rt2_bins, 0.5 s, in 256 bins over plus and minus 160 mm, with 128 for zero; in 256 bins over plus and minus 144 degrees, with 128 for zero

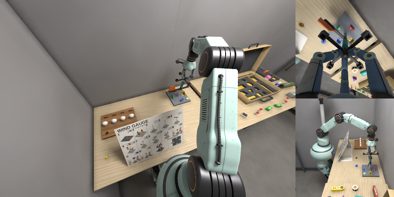R 570 -275 254, -2 -1 -100, 29 -96 0, 18, tips 0 -17 146, 16 9 146, -14 8 146. Base. Camera 43 189 771, 60 -17 -78, -27 -96 0

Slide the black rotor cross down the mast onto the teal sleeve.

0 128 128 109 128 128 128 249 128 128 128 128 128 128 128 128 128 128 128 128
